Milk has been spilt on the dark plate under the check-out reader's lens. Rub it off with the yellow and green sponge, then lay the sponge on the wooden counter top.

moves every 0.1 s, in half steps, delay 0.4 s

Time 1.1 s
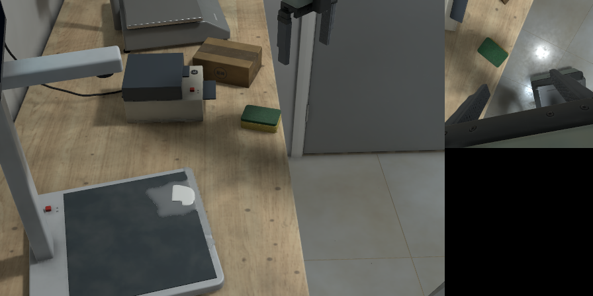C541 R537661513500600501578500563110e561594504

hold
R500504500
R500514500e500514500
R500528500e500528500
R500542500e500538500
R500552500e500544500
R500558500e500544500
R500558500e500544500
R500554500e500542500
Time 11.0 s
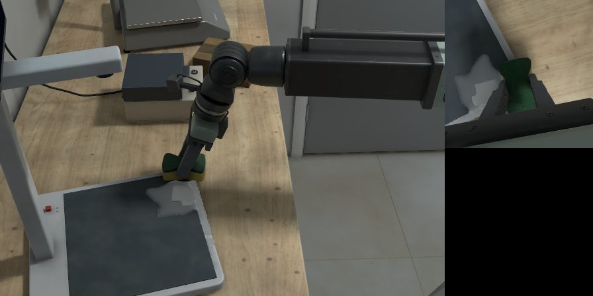C541 R472700466462593501502500600038e523638465

R505500492
R508500479501500498500
R512500458
R516502437
R520502423
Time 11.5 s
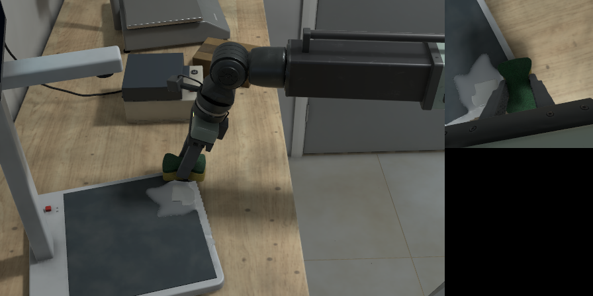C541 R472700466462593501502500600038e523638465

R521500414
R521500411
R519502410
R519502410
R519500410
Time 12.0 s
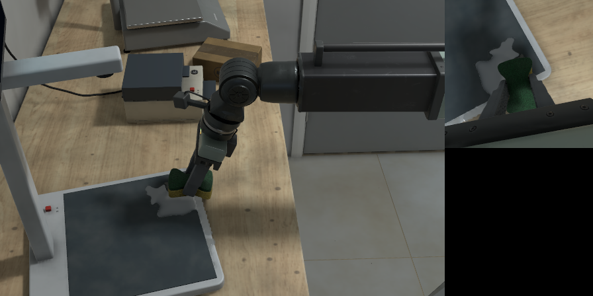C541 R477700452462593501503499600038e527638454

R512500413
R498502421
R472502454
R449502494
R437500531
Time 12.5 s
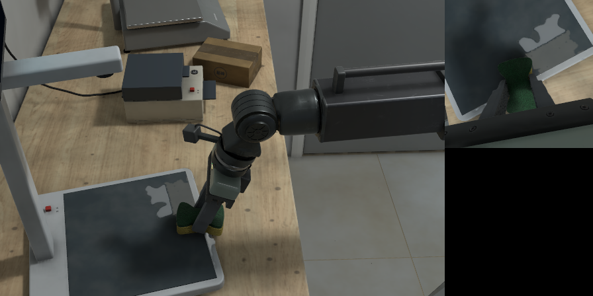C541 R482700428462593502503499600038e532638433

R438500558
R443500571
R447500576
R456500581
R464500586
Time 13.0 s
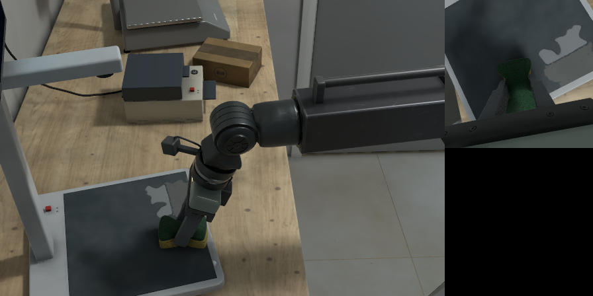C541 R472701424463593501502500600038e524638427

R479500589
R494500588
R516500586
R538500578
R553500562
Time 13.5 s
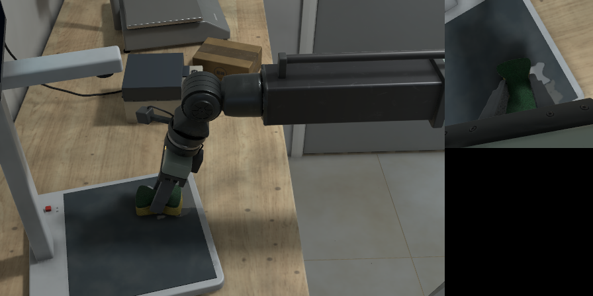C541 R461701445463593500502500600038e511638445

R559500537
R548500495
R533500455
R524500428
R525500416
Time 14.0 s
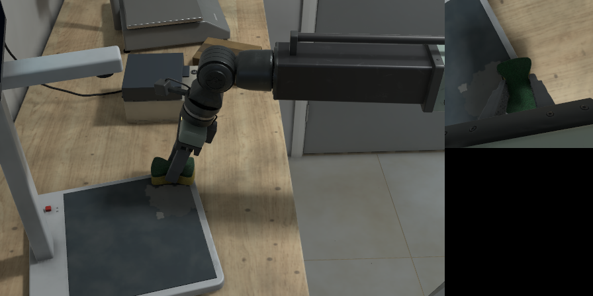C541 R468700465462593500502500600038e517638463

R522502412
R521502411
R521502411
R522502410
R518502412
